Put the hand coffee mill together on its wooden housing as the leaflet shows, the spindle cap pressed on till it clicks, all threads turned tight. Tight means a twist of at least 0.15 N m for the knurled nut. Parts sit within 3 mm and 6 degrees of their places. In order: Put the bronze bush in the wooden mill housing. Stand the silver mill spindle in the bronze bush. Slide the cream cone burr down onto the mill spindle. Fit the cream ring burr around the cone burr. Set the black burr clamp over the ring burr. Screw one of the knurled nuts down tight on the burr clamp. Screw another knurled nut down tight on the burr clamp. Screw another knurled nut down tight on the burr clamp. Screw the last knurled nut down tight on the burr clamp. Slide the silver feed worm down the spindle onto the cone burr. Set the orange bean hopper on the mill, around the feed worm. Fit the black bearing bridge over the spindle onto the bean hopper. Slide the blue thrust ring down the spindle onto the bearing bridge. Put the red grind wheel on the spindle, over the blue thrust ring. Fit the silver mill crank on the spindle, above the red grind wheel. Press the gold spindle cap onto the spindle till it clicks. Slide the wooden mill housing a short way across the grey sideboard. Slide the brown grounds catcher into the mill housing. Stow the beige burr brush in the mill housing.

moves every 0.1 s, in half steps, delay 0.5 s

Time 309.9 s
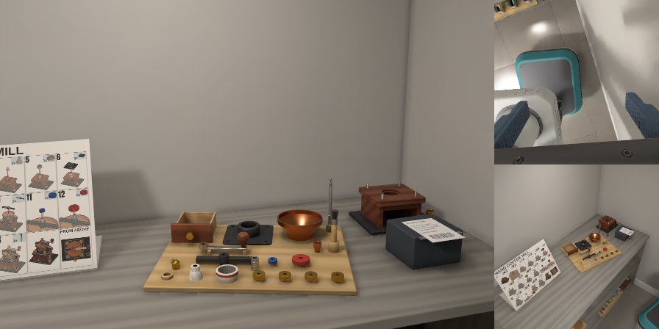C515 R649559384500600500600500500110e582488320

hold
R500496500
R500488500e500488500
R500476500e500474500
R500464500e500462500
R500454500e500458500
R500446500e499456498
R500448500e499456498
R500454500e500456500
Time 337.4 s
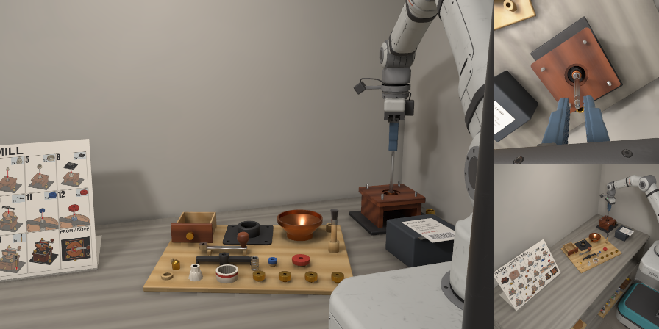C515 R592575552501600500530500596016e586479467

R406506447497502492500
R410514445496502491500
R411520444496500491500
R413524443496500491500
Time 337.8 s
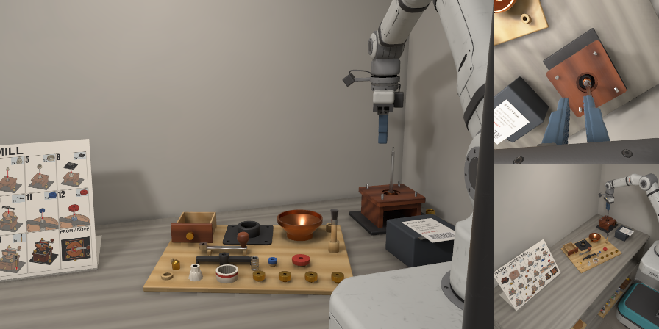C515 R580570547503600500529499596016e579472461

R413526443497500490500
R413526443497500490500
R416528443496500491500
R416530443496500491500
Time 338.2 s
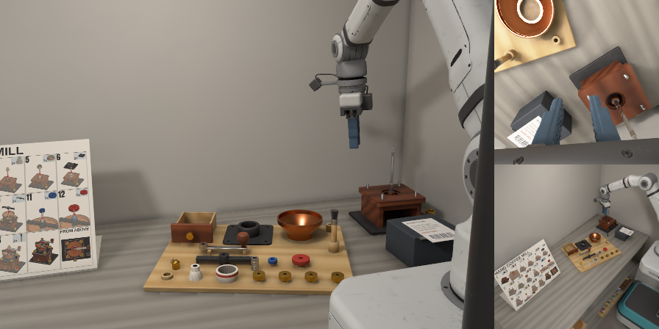C515 R563571537509600498530500595030e571470457

R414530441496500491500
R414528441496500491500
R414528441496500491500
R416528443497502490500
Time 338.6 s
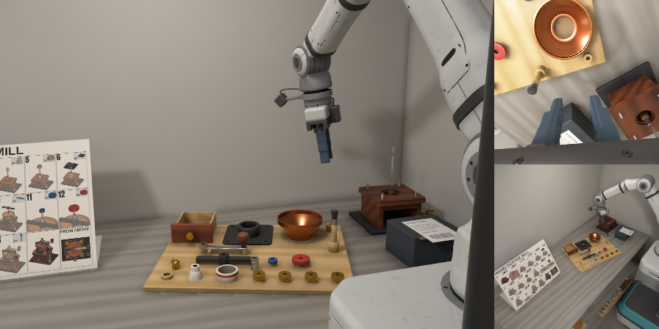C515 R542577523517598495530499595030e558469452

R414528441497502490500
R414528441496500491500
R414530441496500491500
R416530443496500491500
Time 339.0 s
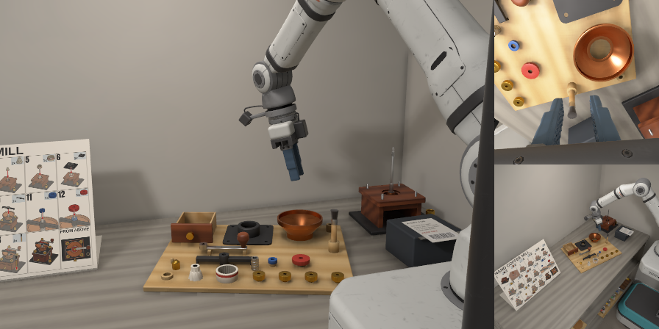C515 R526583513524597493530500595030e549472451

R416528443496500491500
R416528443496500491500
R414530441496500491500
R420538445496502491500
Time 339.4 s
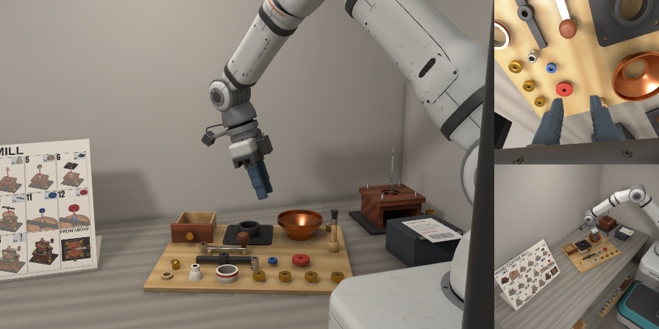C515 R508589501531594490531500595030e536477448

R428546449497502492500
R447550462498500494500
R469544478
R488530491
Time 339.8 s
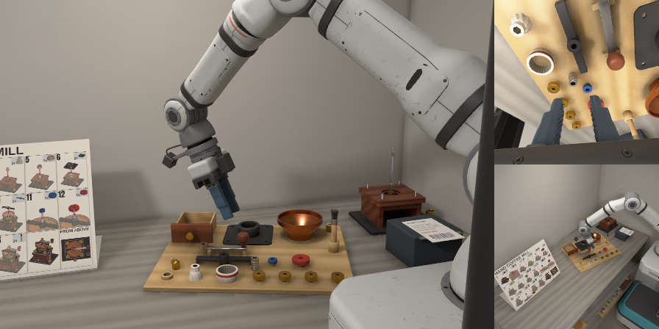C515 R487596487539591487531500595030e519489444

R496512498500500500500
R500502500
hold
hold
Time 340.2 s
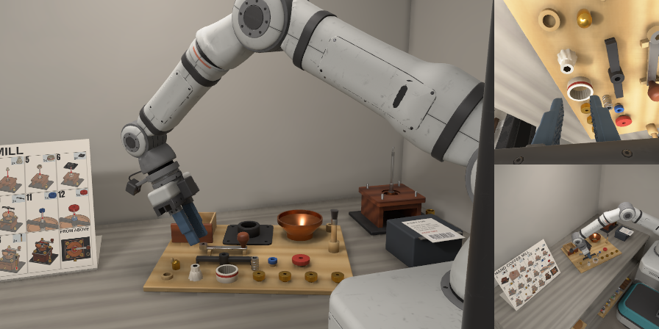C515 R475604479544588486531500595030e510498442

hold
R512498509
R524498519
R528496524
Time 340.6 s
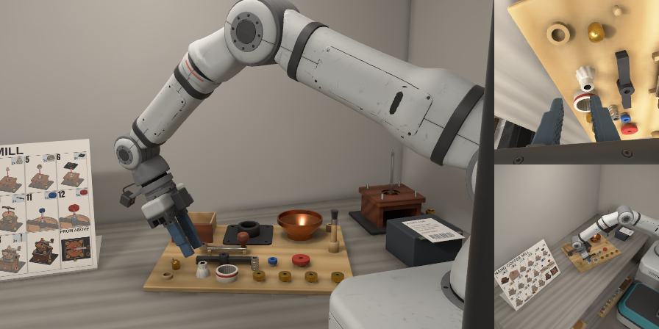C515 R473608477545588486531500595030e508502442

R525496521
R514498512
hold
hold
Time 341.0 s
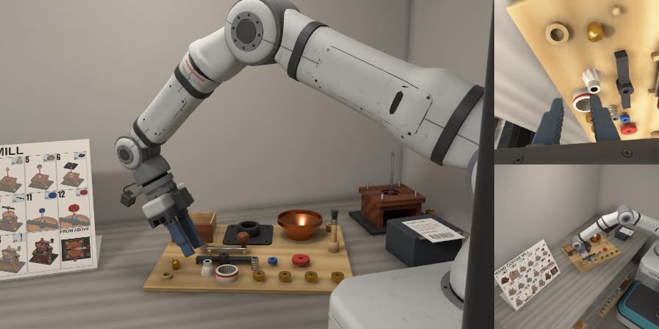C515 R474608479545588486531500595030e509501443

hold
R502514499
R500528500
R500538500
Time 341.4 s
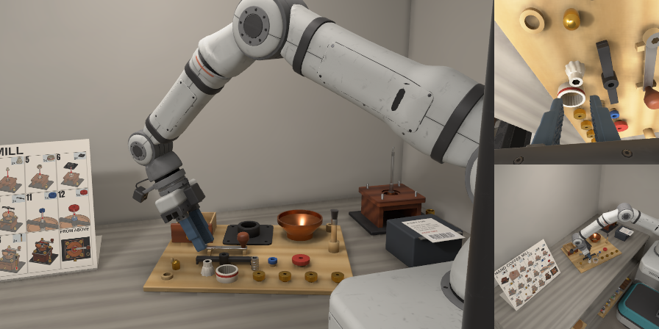C515 R479607482545588485531500595030e511500445

R500538500
R500530500
R500522500
R500510500
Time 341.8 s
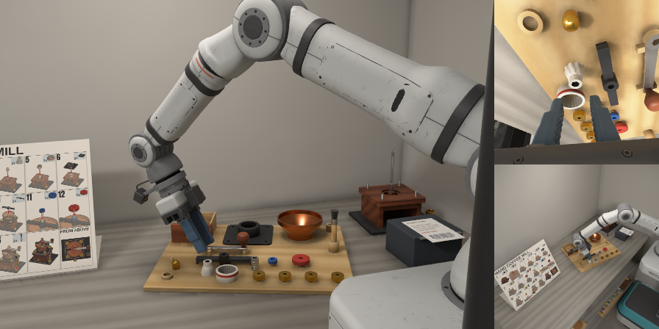C515 R479609482545588486531500595030e511500445

hold
hold
R500500500500500500482
hold
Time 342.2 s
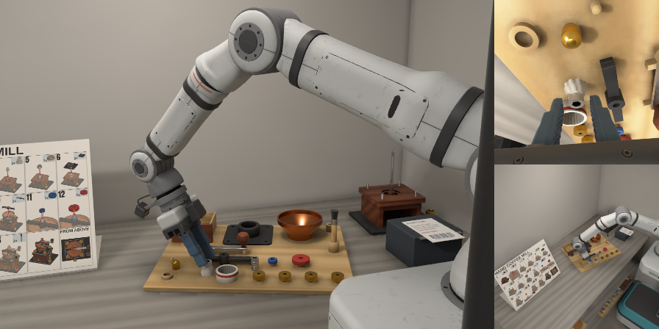C515 R479617482545588486531500595030e509506446

hold
hold
hold
hold
R499500498500500500493
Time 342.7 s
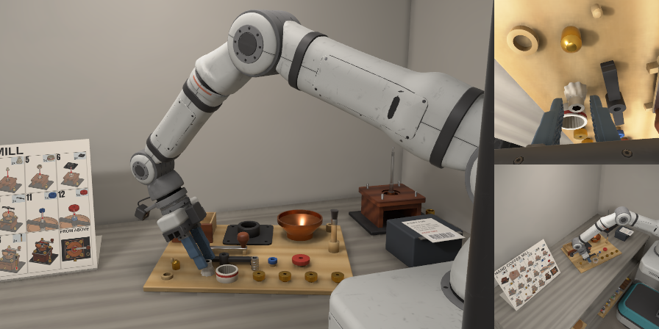C515 R479617482545588486531500595021e509506447

R499500498500500500504
hold
R502500499
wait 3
R501478502
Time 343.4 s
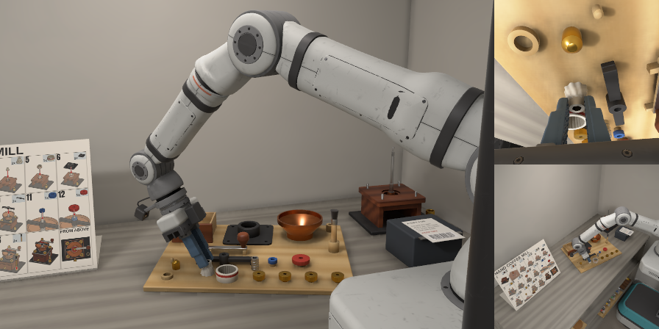C515 R478617482545588486531500595017e509506446

R505454504
R521428515500498500500
R539416526
R559418539500496500500
R574430547500494500500
R582440554500492500500
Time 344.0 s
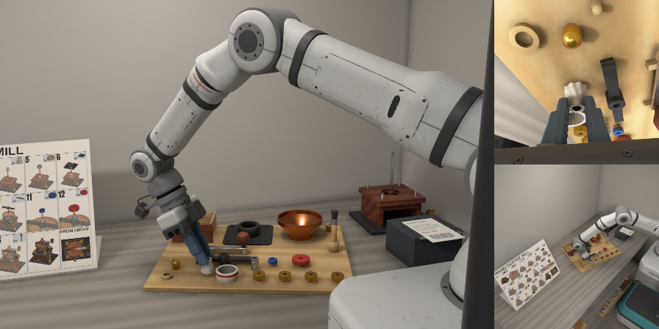C515 R479615482545588486531500595017e509505446

R586448559499492498500
R588454559500492497500
R590460561502492499500
R591462559502492499500
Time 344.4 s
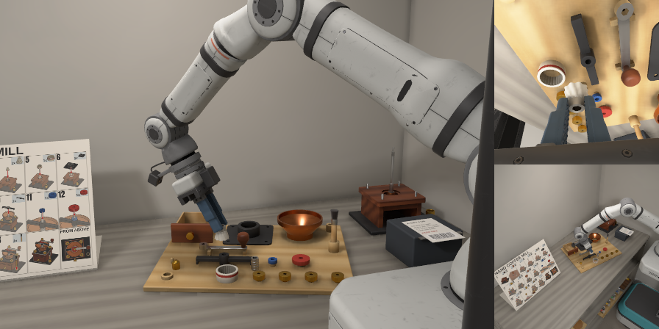C515 R490597490545589487528500596017e520490447

R591464559500492500500
R591464559500492500500
R592464561500492497500
R591464562500492497500
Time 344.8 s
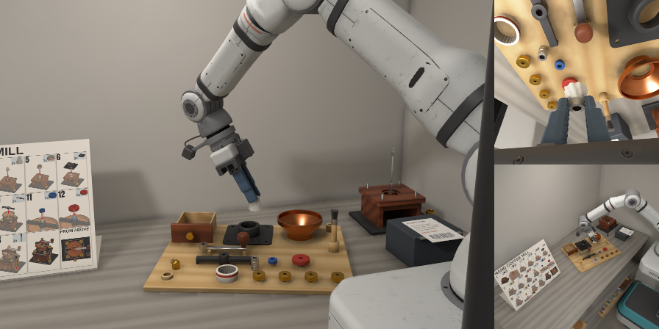C515 R507588501546588489523500597017e529483449

R591466562502490499500
R592464561502490499500
R591464559500492500500
R591466559500492500500
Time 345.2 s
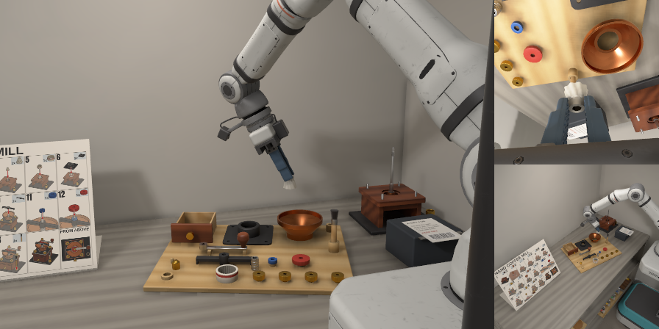C515 R526580513546589492517500598017e540478452

R591468559502492499500
R594470560502492499500
R596474559502492499500
R599482556500494500500
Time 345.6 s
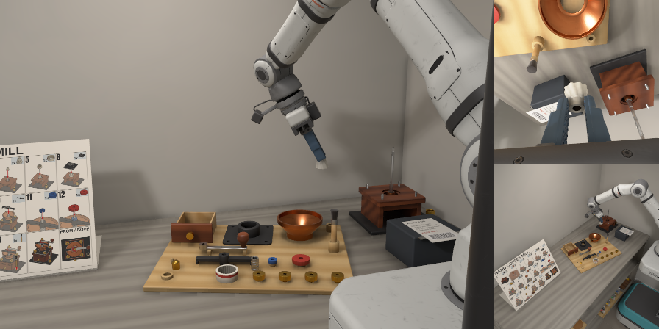C515 R548572528546588495510500599017e553474456

R599490553502494499500
R594502547502494499500
R583512538
R557514523
